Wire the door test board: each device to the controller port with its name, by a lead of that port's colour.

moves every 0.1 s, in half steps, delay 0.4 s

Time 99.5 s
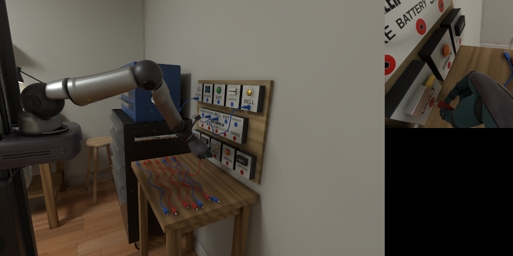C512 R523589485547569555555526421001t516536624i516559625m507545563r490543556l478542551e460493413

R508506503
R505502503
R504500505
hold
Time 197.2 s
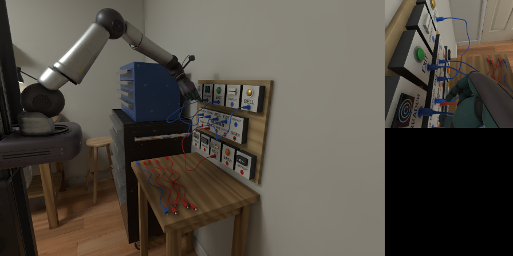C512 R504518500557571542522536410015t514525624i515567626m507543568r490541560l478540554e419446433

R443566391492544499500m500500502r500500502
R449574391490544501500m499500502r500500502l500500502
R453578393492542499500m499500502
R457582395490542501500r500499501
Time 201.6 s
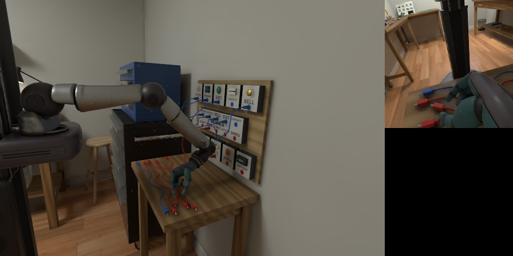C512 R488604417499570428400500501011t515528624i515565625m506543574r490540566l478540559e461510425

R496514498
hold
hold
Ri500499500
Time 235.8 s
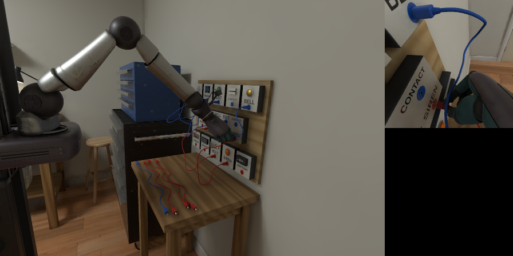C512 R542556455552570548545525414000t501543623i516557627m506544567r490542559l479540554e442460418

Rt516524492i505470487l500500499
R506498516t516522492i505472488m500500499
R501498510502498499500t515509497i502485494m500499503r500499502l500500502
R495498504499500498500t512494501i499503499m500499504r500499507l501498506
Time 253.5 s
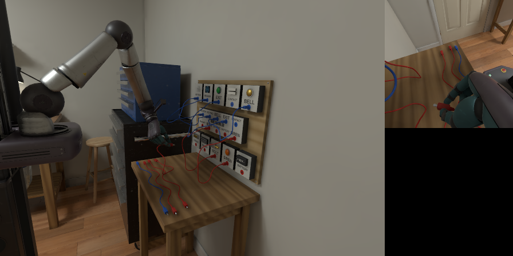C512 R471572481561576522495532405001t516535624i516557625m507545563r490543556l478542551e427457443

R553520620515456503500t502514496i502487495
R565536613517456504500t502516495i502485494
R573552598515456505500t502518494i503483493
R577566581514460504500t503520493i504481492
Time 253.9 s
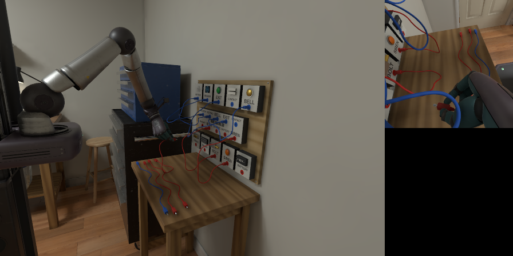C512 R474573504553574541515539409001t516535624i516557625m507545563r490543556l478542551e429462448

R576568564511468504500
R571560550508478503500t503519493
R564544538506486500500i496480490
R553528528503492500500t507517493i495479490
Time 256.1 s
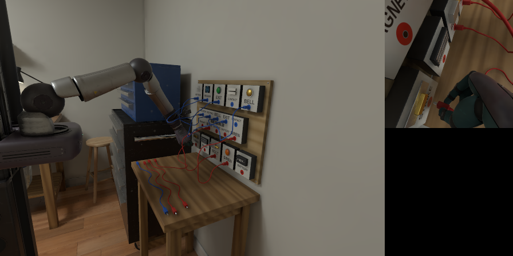C512 R498589531532570565544550425001t518535624i516557625m507545563r490543556l478542551e443487453

R507506505
R505504503
R505500503
hold
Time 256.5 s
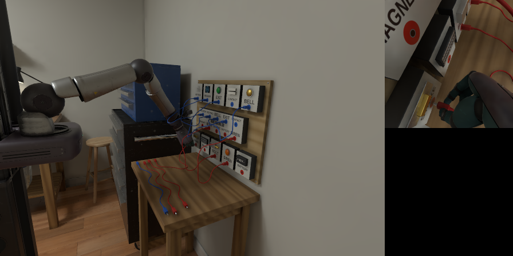C512 R500590532528569567548550428001t517535624i516557625m507545563r490543556l478542551e444488452

Rt500510497i501491497
Rt501512496i502488496
Rt501514495i502486495
Rt502515495i503484494
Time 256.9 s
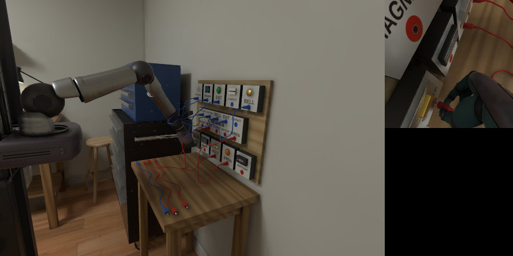C512 R501591532528569567548550428001t517535624i516557625m507545563r490543556l478542551e445490452

Rt502517494i503482493
R503496503t502522491i504477489
R505494506t502523491i504476489
R506492510i505476489
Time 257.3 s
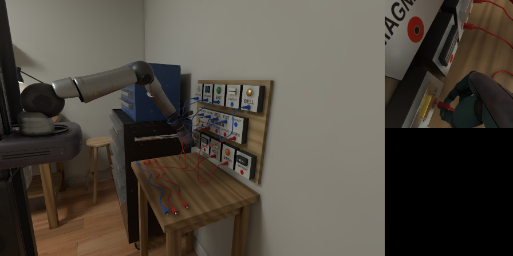C512 R501591532528569567548550428000t516536624i516557625m507545563r490543556l478542551e445490452

R509492513
R511492516t503522491
R514494517
R514494517
R514496517
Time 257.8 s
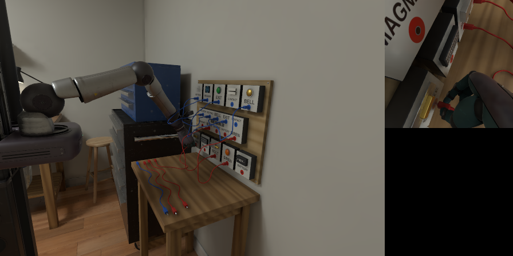C512 R502591533528569566548550428000t516536624i516557625m507545563r490543556l478542551e445491452

hold
Rt503522491
hold
hold
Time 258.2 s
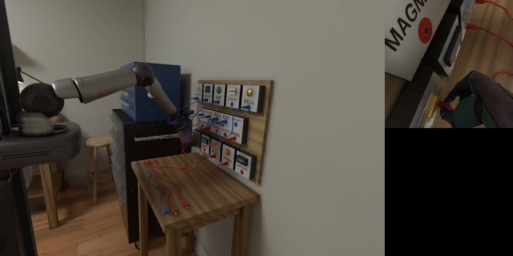C512 R503591534528570566548549427000t516537624i516558625m507545563r490543556l478542551e445493453

R502496506t501511496i502487495
R497496497502500499500t501500500i500499500
R485494489500498500500t501498500i500502500
R469490479t501495500i500503500
R444484466499492498500t500494500i500504499m500500502r500499502l500499501e484442490
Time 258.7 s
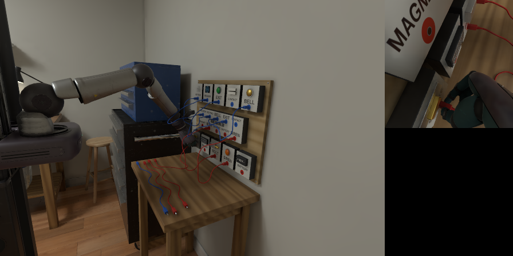C512 R503591534528570566548550427000t514537623i516559625m507545563r490543556l478542551e445493453

R424482454496486495500i500504499m500497504r500500504l501497503
R408480442495476491500t500496501i499503500m500500505r500499504l500499504
R399486437492466488500i499501500m500500504r500497504l501498504
R403490436493460485500m500501507r500497504l500499506
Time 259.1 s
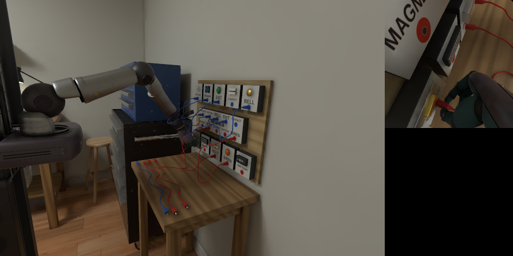C512 R499590532527570566549549428006t515533623i516563626m507545563r490543556l478542551e444488452

R408496439491456484500i500499500r500500503
R421502444491454484500m499500505r500501503
R429506450493452482500r500500502
R438510455496452483500r500500502
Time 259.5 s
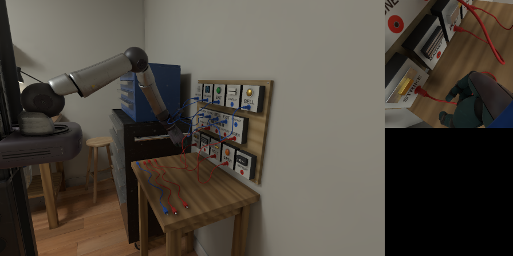C512 R484587524521571568563543436011t515529624i515566625m507544569r490540562l479539556e438474450

R444512459496452483500m500500501
R449512462498452483500r500500501
R452512465500452482500
R456514467502452480500
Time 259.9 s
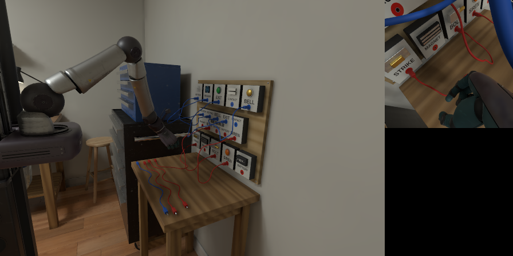C512 R472588515510572568582534453010t515529624i515565625m506544574r490540565l478539559e434467448

R456514470503452482500
R460514471504452480500
R462512472506452482500
R464514473508452482500
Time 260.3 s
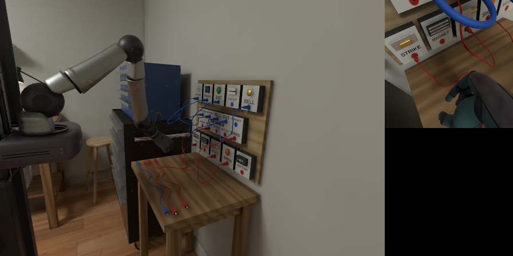C512 R463591510499573569594524476010t515529624i515565625m506544574r490541566l478539559e439469442

R467516473508452482500
R468518475510452484500
R469520479510454484500e544548444
R470526483510458487500e541552449
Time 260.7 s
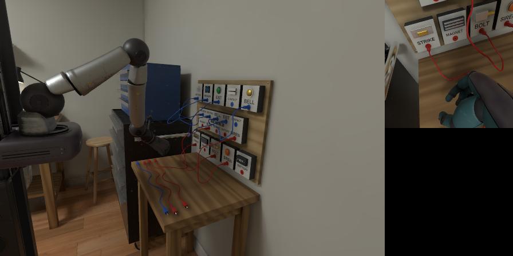C512 R457593505489572569599514502010t515529624i515565625m506544574r490541566l478539559e446473435

R471530491509464489500e536556462
R477536501506474492500
R481538508503482495500
R488530510
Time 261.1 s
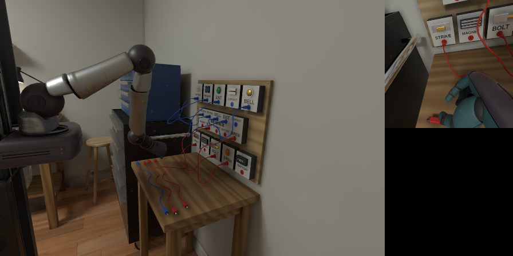C512 R452597502477570567596504527010t515529624i515565625m506544574r490541566l478539559e453481427

R491516505502496499500
hold
R499500498
hold
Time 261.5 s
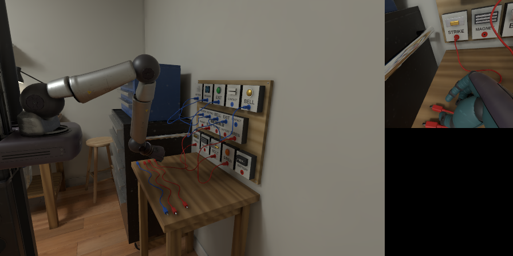C512 R448602503472570566592500539010t515529624i515565625m506544574r490541566l478539559e456489425

hold
hold
R498506520500504500500
R500514537500508500500
R498524538
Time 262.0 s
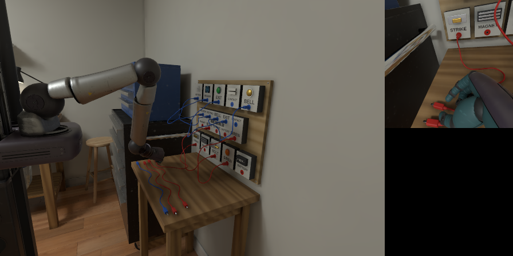C512 R448603503472569566592500539010t515529624i515565625m506544574r490541566l478539559e457490426

R498530525
R498528510
R498522501
hold
hold
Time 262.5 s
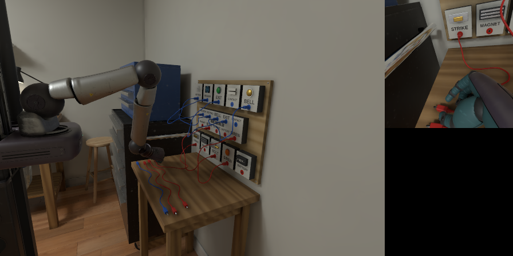C512 R448606508473569567593500537010t515529624i515565625m506544574r490541566l478539559e456493431

hold
hold
R500500500t499499500
Rt499504500i500495500
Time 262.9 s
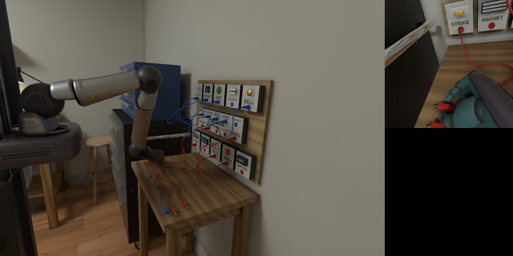C512 R448609509474569567593500536010t515529624i515565625m506544574r490541566l478539559e457496432

hold
Ri500495500
R499500498t499505500i500494500
Rt499505500i501495500
Rt499505500i501494500
Rt499503499i501496499
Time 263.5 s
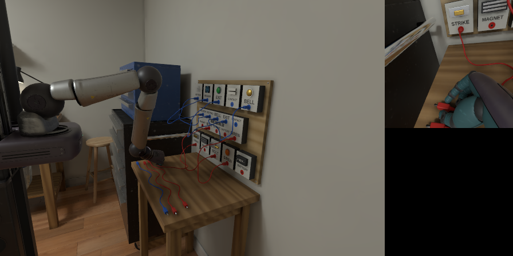C512 R448609509474569567593500536005t516532625i515561626m506544574r490541566l478539559e457496432

Rt499508497i501491497m500500498r500500499l501500499
Rt500513495i502487494m500500497r500500497l501501497
Rt500515495i502486495
R499496498t500512496i502490496m500500497r500500497
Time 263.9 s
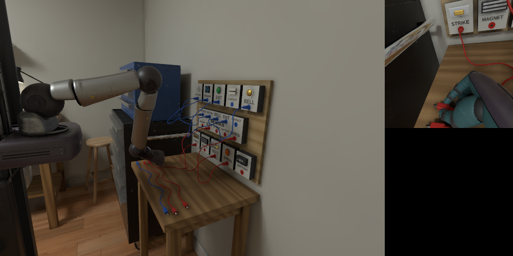C512 R448609509474569567593500536002t516534625i516558626m506544574r490541566l478539559e457496432

R500478494500502500500t499507498i501494498m500500497r500500497l500500498
R502456490500506500500t499506498i501495498m500500497l500500498
R509434477498518501500t500506498m500500497r500500497l500500498
R516426463498528501500m500500497l500501498
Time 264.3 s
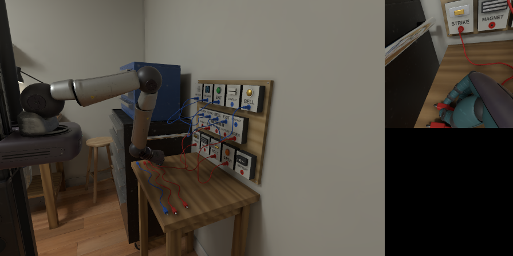C512 R448609509474569567593500536001t516535624i516557625m506544571r490541563l479540556e457496432

R521428448497538503500m500500497r499501498
R525436439497546503500
R528444437497550503500t501507498i501492498
R529450436498550504500t501509497i501491497m500500498r500501499l500501499
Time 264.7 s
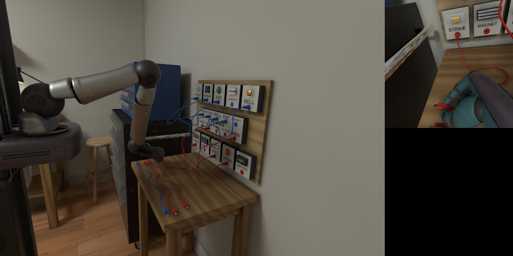C512 R449601506479570569596501529001t515535624i516557625m506544568r490540560l479540554e454488430

R530454437498550504500t501510497i501490497m500501498r500501498l500501498
R533458437498550504500t502512497i502489496m500501498
R535458439498552504500t502513496i502487495r500501498
R540460442498552504500m500500499
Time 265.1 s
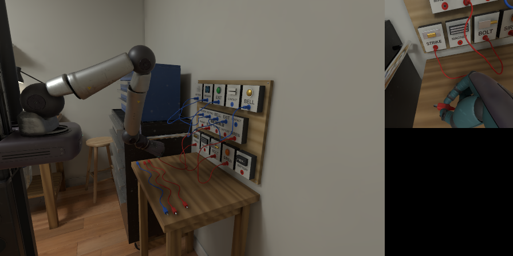C512 R454593498494570571600502507001t515535624i516557626m506544566r490541559l478541553e451479429

R545460445498552504500m500500499
R554462449498550504500
R562464455500550506500
R574466460500552506500t501509497i502491497
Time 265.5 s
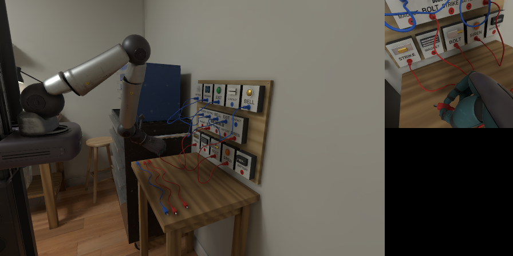C512 R461585487514571569597505475001t516535624i516557625m506545564r490543556l478542551e446469427

R589468471501552504500t501505498i501494498
R601468482501552504500m500499501r500500501l501500501
R611466494501550504500l501499501
R621460507501550504500i501495498m500499502r500500502
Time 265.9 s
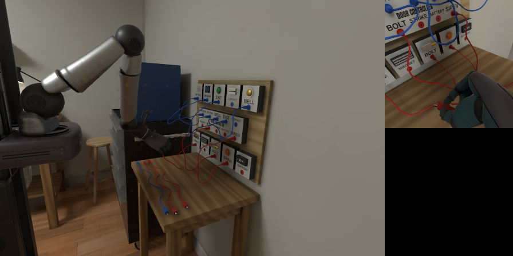C512 R471579479531572562586508449001t516535624i516557625m506545563r490543556l478542551e442463425

R625450517501548504500l500499501e505508509
R623442524501546504500
R617434529503542503500
R608430528503536503500t499506499i500493498
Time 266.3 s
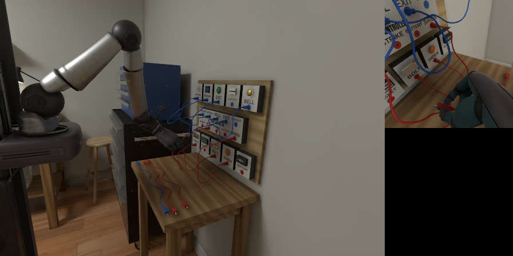C512 R490574477545573552568510427001t516534624i516557625m506544564r490543557l479541552e440460426

R593434528503528503500
R577440526501520502500t499507498i501492498
R559450523501512502500t500509497i501491497m500501499r500500499l501501499
R543462519t501510497i502489497r500500498
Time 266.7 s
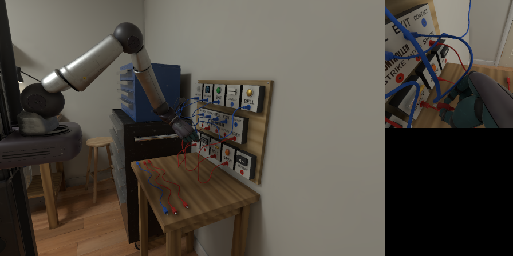C512 R510564481555573540548512413001t516534624i516557625m506544565r490543558l478541553e441463427

R526474512t500506499i501493498
Rt500507498i501492497r500500499
Rt501509498i502490497
Rt501511497i502489496m500500499
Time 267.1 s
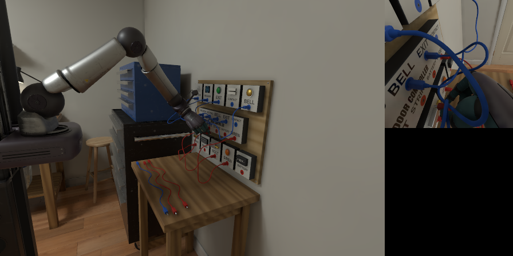C512 R521556485557574535540513409001t515535624i516557626m506545564r490543557l479541552e443465429

Rt501513496i502488496l500500499
Rt501514496i502486495
Rt501514495m500500499r500501499
hold
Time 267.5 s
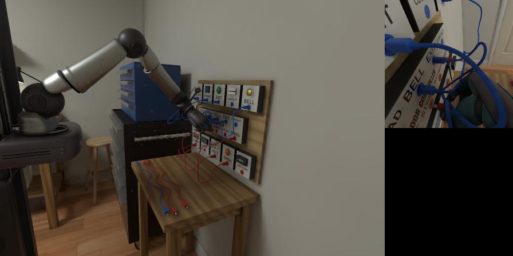C512 R523554486558574536539513409001t515535624i516557626m506545564r490543557l479542552e443466429

Rt501514495i502485494
R502500496
R505500496
R510502497
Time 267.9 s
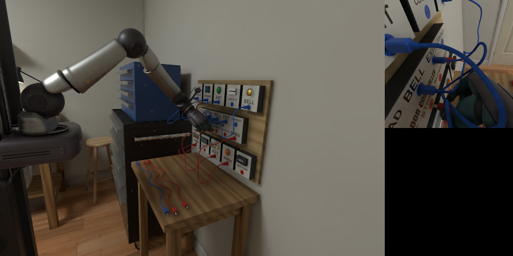C512 R523554486558574536540513409001t515536624i516557626m506545563r490543556l478542551e443466429

R511504498
R510506499
R508506501
R507504502
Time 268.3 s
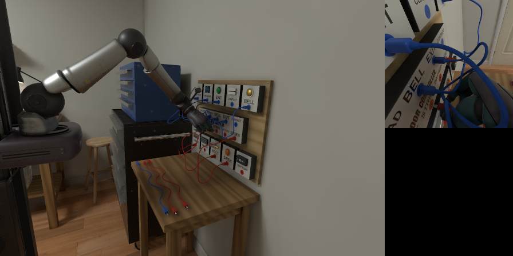C512 R523555486558574536540513409001t515535624i516557626m507545563r490543556l478542551e443466429

R507500502
hold
R504498502
hold
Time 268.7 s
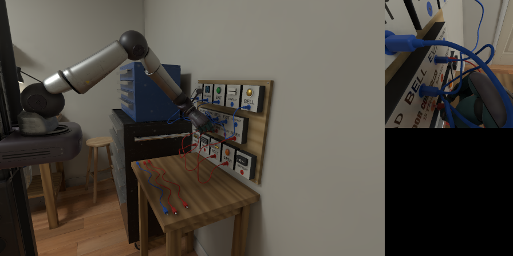C512 R525556486558574535539513409001t515535624i516557626m507545563r490543556l478542551e444468430

hold
hold
R504500505t502517494i503483493
R505500509t504524490i505475489
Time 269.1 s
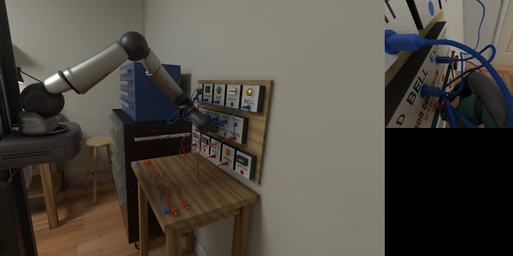C512 R526556486558574535539513409001t514535624i516557626m507545563r490543556l478542551e444468430

R508500512t504525490i505474488
R509498513500500500500
R512498514
R513498515
R513502515
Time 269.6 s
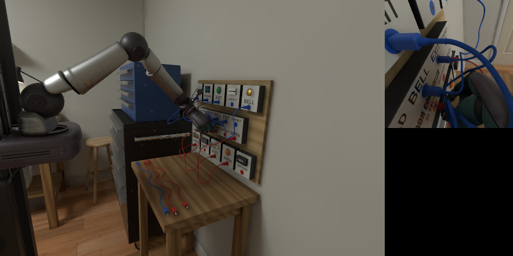C512 R526556487558574535539513409000t514537624i516557626m507545563r490543556l478542551e445469431

R512504514
hold
hold
hold
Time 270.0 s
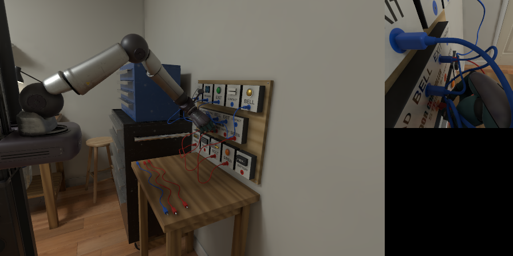C512 R527556488558574535539512409000t514537624i516558626m507545563r490543556l478542551e445470432

hold
hold
hold
R503502503500500500500t505521492i505475489m500500501r500500501l500500501
